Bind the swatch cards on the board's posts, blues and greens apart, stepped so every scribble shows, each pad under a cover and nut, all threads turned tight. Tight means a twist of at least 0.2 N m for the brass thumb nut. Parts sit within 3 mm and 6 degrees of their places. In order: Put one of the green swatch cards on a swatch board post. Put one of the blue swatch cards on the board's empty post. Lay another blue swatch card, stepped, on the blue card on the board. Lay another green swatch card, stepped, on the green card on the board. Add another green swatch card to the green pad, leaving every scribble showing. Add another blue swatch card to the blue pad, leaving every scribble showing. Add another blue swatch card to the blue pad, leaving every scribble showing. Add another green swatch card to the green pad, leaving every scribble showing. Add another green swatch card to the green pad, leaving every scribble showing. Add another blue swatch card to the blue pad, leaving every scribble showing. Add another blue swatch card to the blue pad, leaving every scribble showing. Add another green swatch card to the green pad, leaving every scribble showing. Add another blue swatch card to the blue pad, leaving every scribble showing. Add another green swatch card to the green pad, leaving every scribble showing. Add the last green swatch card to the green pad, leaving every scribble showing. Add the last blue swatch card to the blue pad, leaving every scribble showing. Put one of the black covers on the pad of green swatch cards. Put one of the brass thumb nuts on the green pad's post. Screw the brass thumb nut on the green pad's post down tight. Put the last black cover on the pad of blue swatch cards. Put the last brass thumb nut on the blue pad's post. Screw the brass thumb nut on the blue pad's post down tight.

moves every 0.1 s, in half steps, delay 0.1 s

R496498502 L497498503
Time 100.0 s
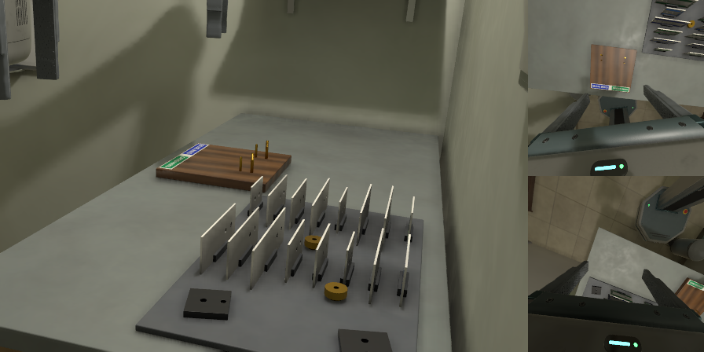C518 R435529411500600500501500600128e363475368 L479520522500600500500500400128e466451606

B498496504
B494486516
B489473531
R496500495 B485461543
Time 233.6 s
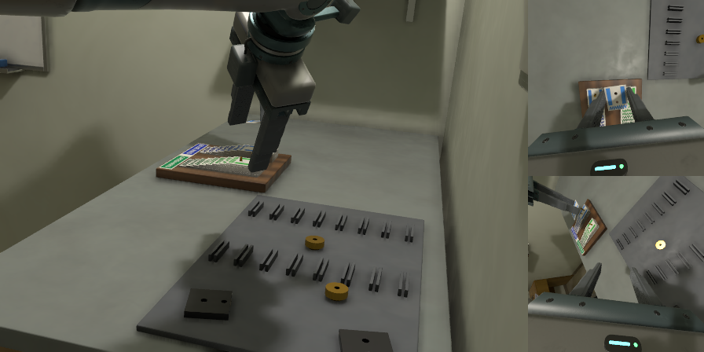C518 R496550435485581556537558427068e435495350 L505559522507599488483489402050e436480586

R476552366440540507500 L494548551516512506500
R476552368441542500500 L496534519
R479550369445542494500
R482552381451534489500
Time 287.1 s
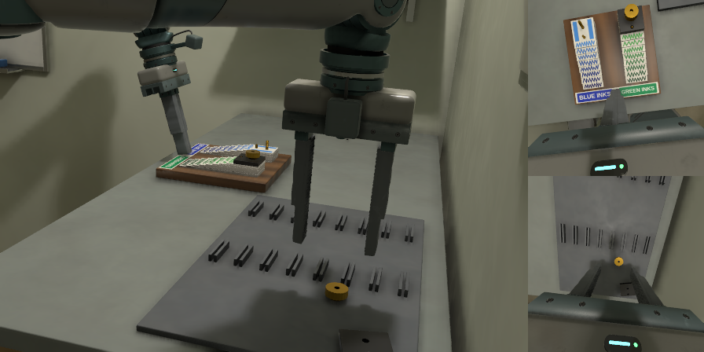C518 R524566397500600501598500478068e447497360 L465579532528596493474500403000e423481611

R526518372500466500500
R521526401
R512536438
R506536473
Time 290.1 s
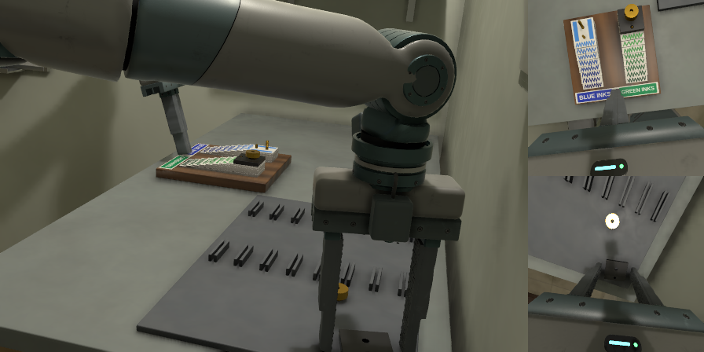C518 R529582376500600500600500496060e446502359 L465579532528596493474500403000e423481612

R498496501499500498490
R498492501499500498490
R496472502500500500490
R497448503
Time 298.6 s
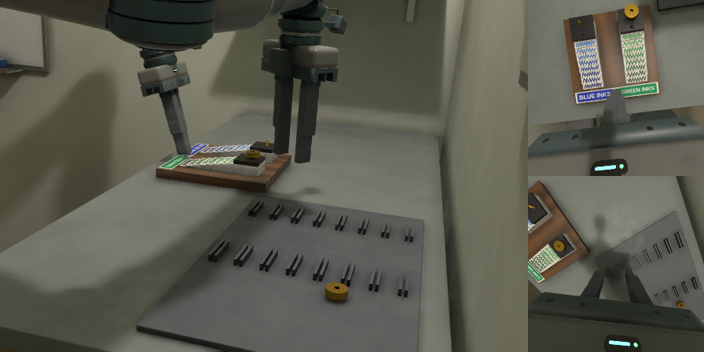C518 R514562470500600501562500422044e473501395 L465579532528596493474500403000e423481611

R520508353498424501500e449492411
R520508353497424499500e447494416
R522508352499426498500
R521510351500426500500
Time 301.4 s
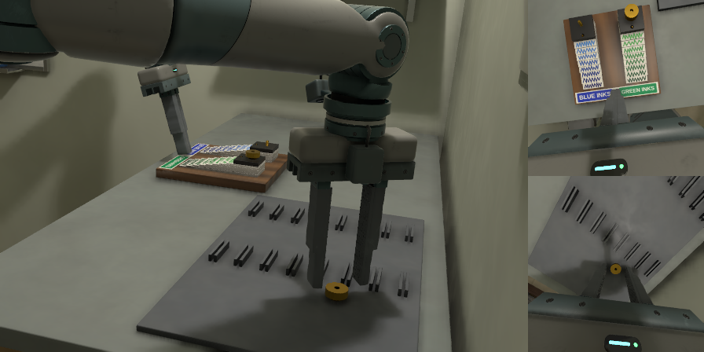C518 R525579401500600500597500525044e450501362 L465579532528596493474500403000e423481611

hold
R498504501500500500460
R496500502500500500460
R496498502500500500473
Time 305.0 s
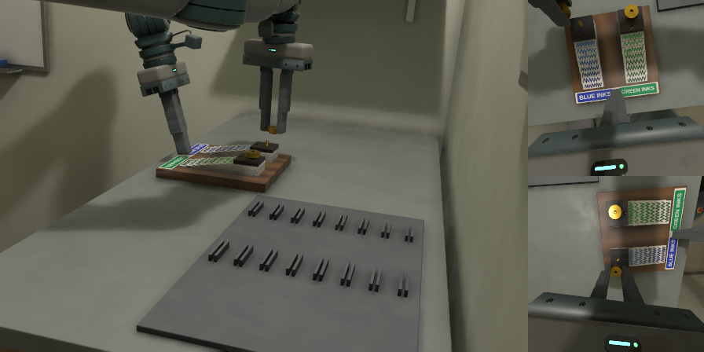C518 R508567538500600500411500546025e480499457 L465579532529595492474500403000e423481612

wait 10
R498498496
hold
hold
hold
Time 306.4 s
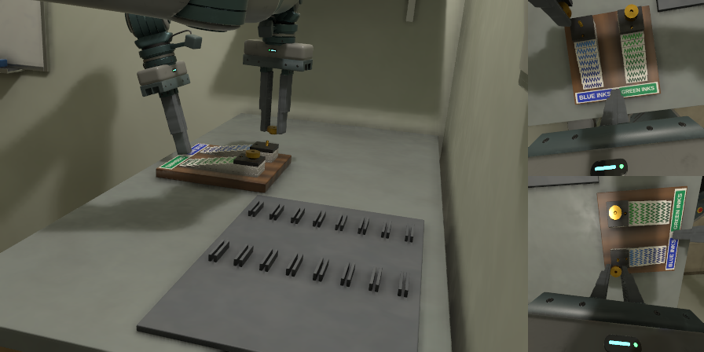C518 R508567537500600500411500546025e480500456 L465579532529595492474500403000e423481612

R491502491
R486504482
R482504475
R485504476499500503500
R488506483
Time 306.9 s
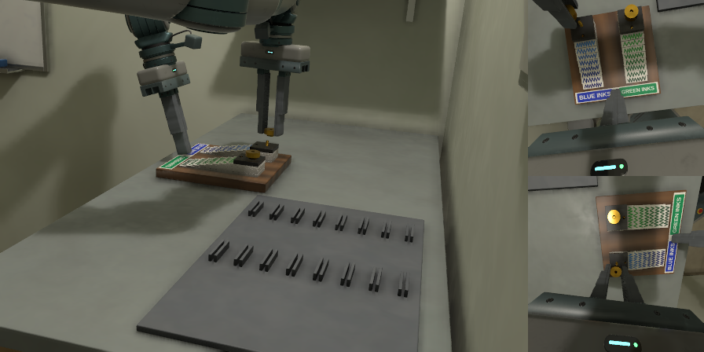C518 R506567535501600500411500546025e481500453 L465579532529595492474500403000e423481612

R492510492
R497510497
R499510498
R499510498
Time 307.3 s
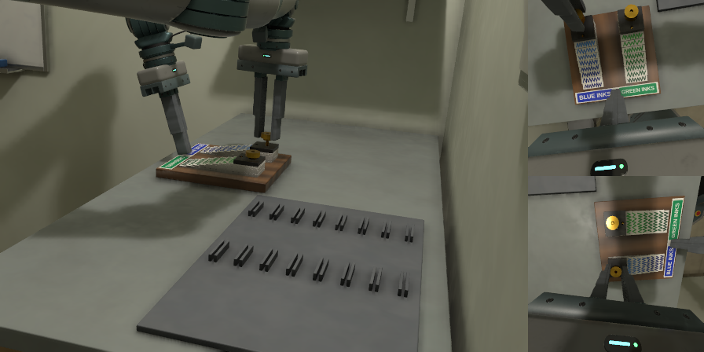C518 R505569533499600500411499546025e481501452 L465579532529595492474500403000e423481612

R497512499
hold
R497504499500508500500
R497502499500548500500
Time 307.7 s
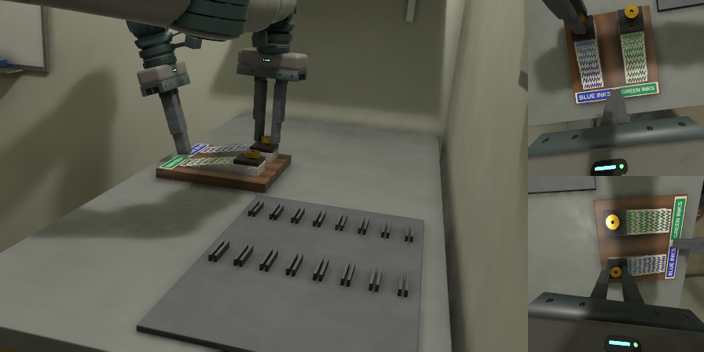C518 R505571533500600500411500546025e481502451 L465579532529595492474500403000e423482612

R497502499500594500500
R497502499500626500500
R497502499500638500500
R497502499500642500500
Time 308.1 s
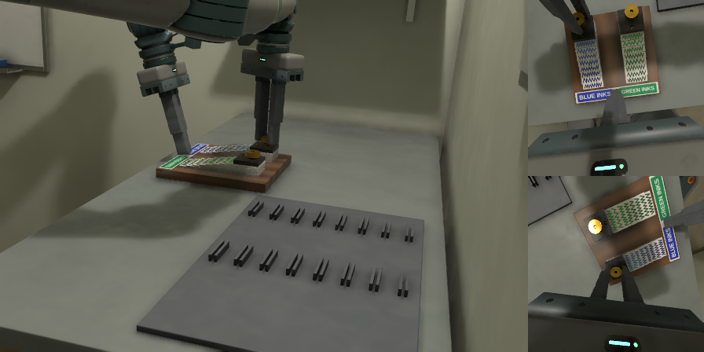C518 R505571533500600500440500580024e480503451 L465579532529595492474500403000e423482612

R498502501500642500500
R499502498498642501500
R499502498498642501500
R499502498498642501500
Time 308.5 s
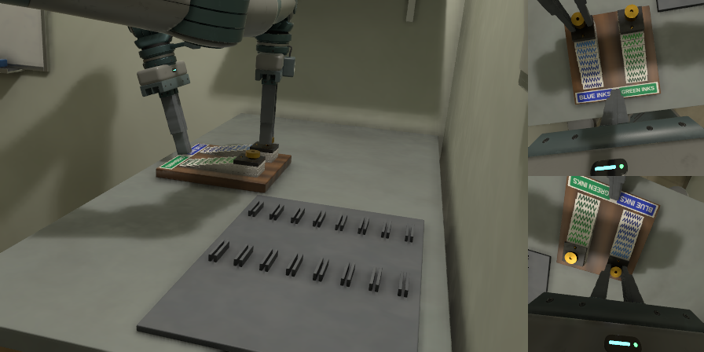C518 R505571534500600500521500598024e480505452 L465579532529595492474500403000e423482612

R499502498498642501500
R499502498498642501500
R498502496498642501500
R498502496498642501500
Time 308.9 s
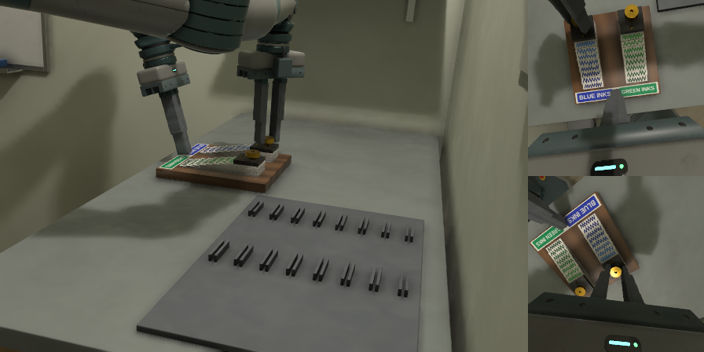C518 R505571534500600500588500548024e480507452 L465579532529595492474500403000e423482612

R498502496498642501500
R498502496498642501500
R498502495498642501500
R498502495500642500500e494526507
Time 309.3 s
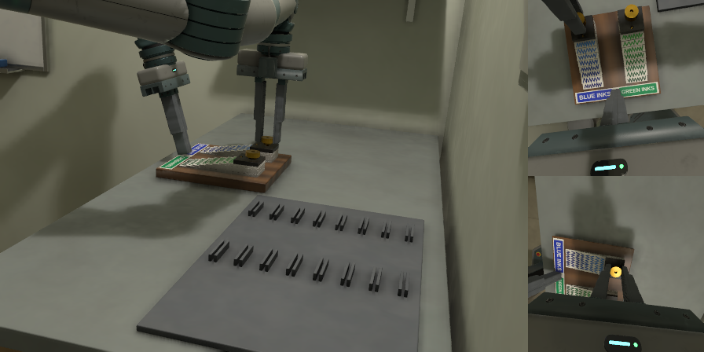C518 R505571534500600500593500465024e480509453 L465579532529595492474500403000e423482612

R498502495501642502500
R498502495501642502500
R496502495499642503500
R496500495498642501500
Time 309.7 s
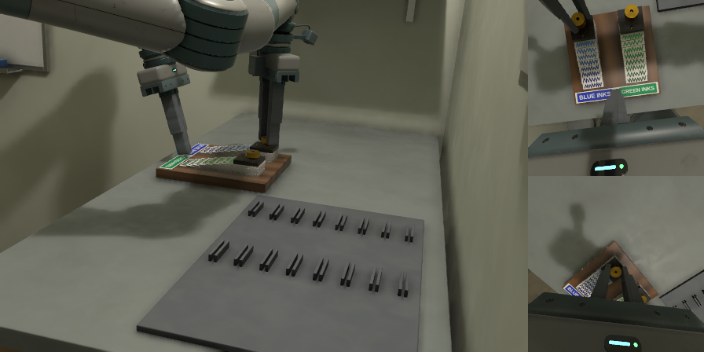C518 R506571534500600500534500406024e479512453 L465579532529595492474500403000e423481612

R496500495498642501500
R494500496500642500500
R494500496500642500500
R494500496499642503500
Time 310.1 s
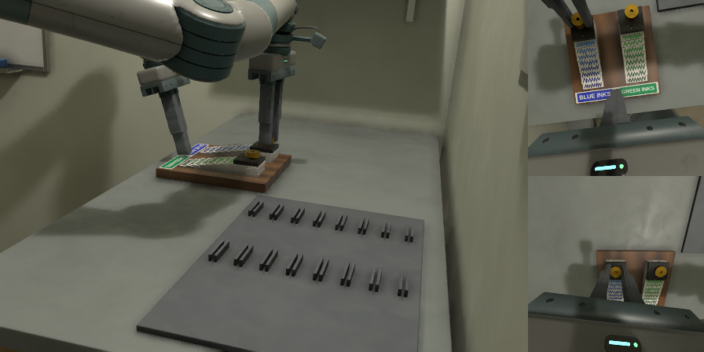C518 R506571533500600500451500413024e478516453 L465579532529595492474500403000e423481612

R495500498501634502500
R495500498498594501500
R495500498498550501500
hold
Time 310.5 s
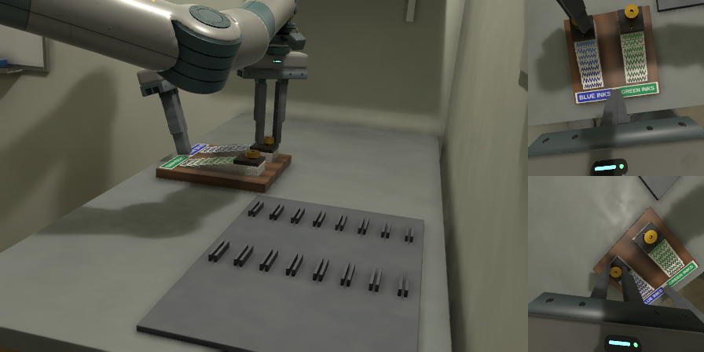C518 R505571533500600500404500473024e477519454 L465579532529595492474500403000e423481612

R497500499
hold
R497500499500490500513
R496500500500450500500e513458494
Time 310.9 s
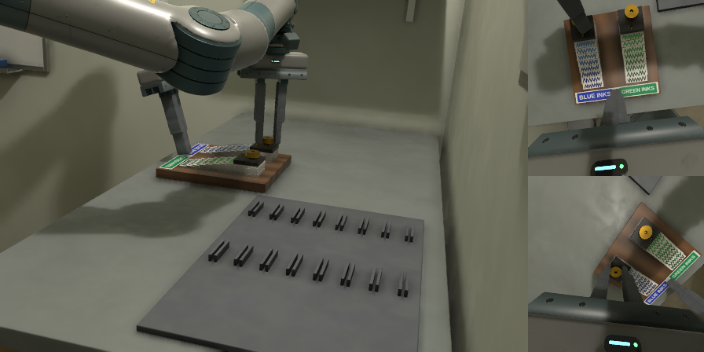C518 R505571533500600500402500480024e477520454 L465579532529595492474500403000e423481612

R498498501500404500500e523408483
R499496498501374502500e523402488
R500496496501364502500
R499498498501362502500
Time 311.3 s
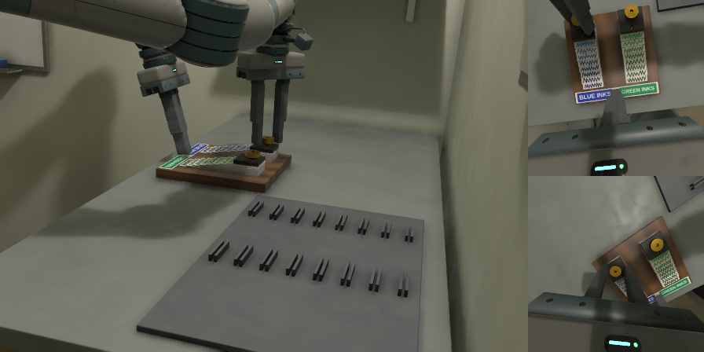C518 R505571533500600500422500438037e480508452 L465579532529595492474500403000e423481612

R498498501500360500500
R498498501500360500500
R496498502502362499500
R497498499502362499500
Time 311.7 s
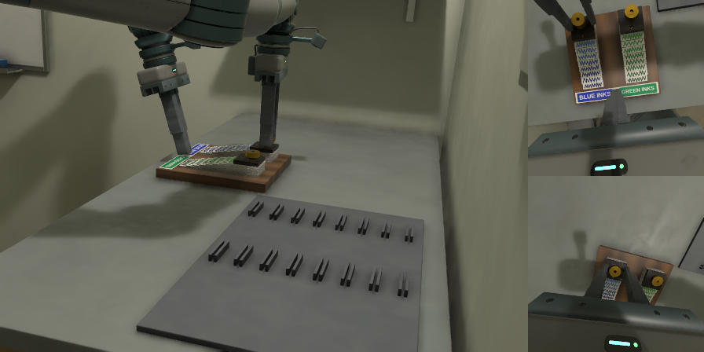C518 R505572533500600500495500400037e480504452 L465579532529595492474500403000e423481612

R497498499500362500500
R500498500500362500500
R498498501500362500500
R498498501500362500500
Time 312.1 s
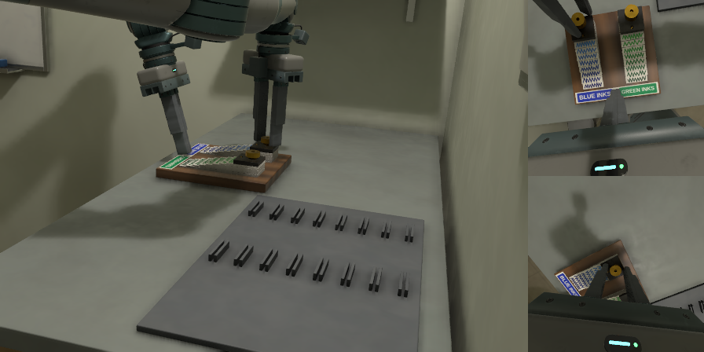C518 R505571533500600500572500430037e481502452 L465579532529595492474500403000e423481612

R497498499500360500500
R497498499500360500500
R497498499500362500500
R498498501500362500500
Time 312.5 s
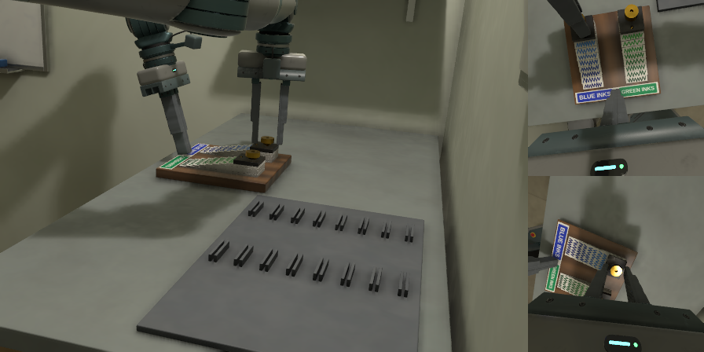C518 R505571533500600500600500508037e481501452 L465579532529595492474500403000e423481612

R498498501500362500500
R498498501500362500500
R497498499500362500500
R497498499500360500500
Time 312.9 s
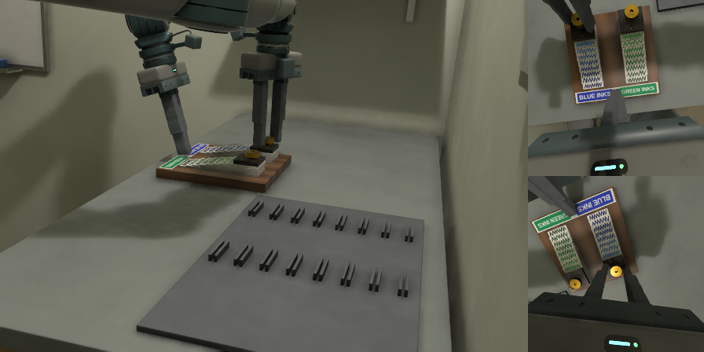C518 R505571533500600500560500580037e481500452 L465579532529595492474500403000e423481612

R497498499500360500500
R498498501500362500500
R500500500500362500500
R500500500500372500500
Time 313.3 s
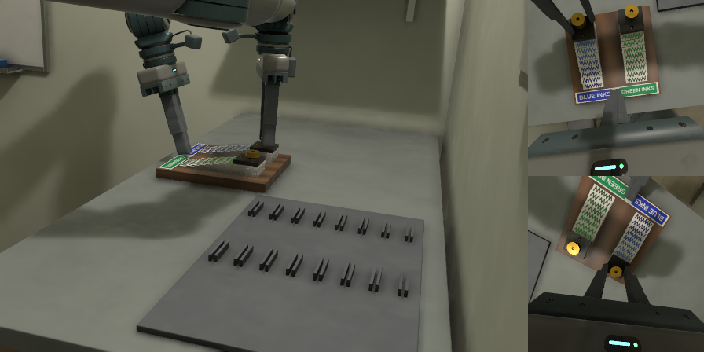C518 R505571533500600500479500598037e481499452 L465579532529595492474500403000e423481612

R497498499500446500500
R497498499500538500475
R497498499500606500500
R498498501500632500500
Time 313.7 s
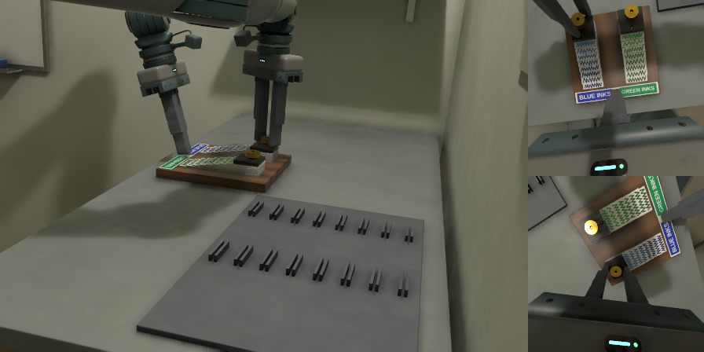C518 R505571533500600500443500582025e481498452 L465579532529595492474500403000e423481612

R498498501500638500500
R498498501500640500500
R497498499500640500500
R497498499500640500500
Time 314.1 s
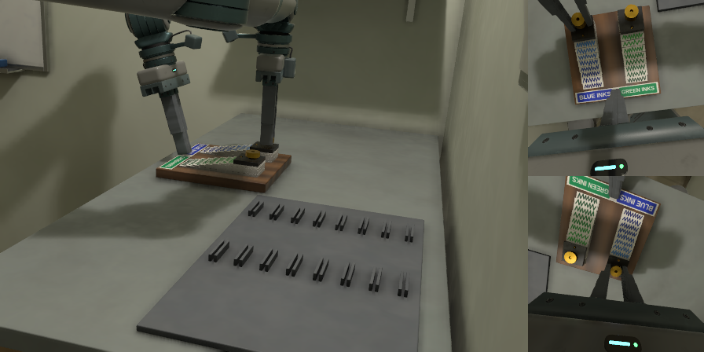C518 R505571534500600500522500598025e481499452 L465579532529595492474500403000e423481612

R497498499500638500500
R497498499500638500500
R497498499500640500500
R497498499501640502500
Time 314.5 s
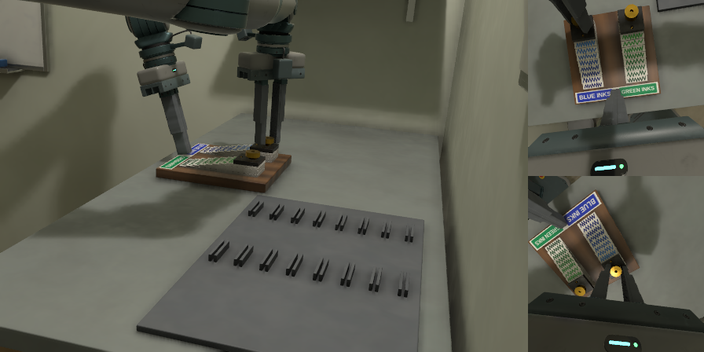C518 R505571534500600500588500548025e481501452 L465579532529595492474500403000e423481612

R497498499501640502500
R497498499501640502500
R497500499500640500500
R497500499500638500500
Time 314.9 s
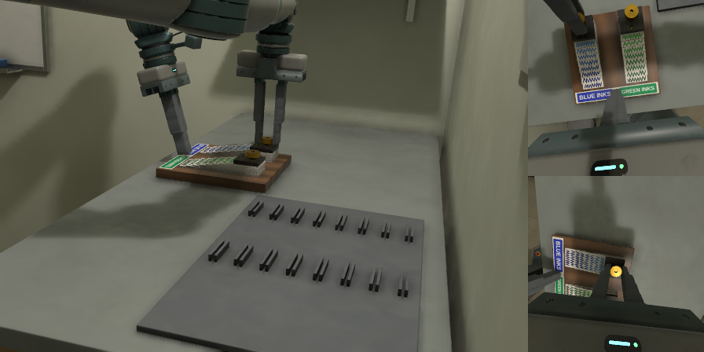C518 R505572534500600500594500465025e481502452 L465579532529595492474500403000e423481612

R497500499501638502500
R497500499501640502500
R497500499501640502500
R497500499500640500500
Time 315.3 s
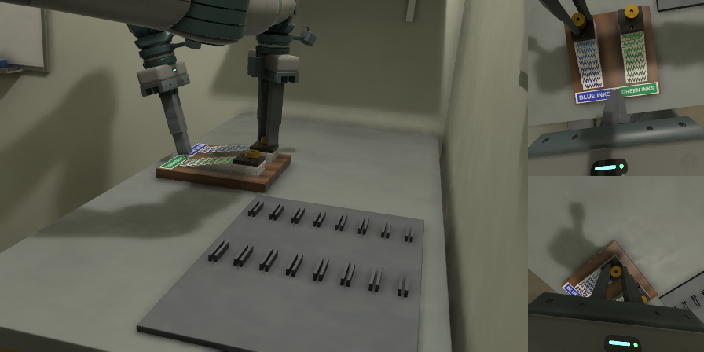C518 R505572534500600500536500407025e480504452 L465579532529595492474500403000e423481612

R497500499500640500500e499506507
R496500500500640500500
R496500500500638500500
R496500500500638500500
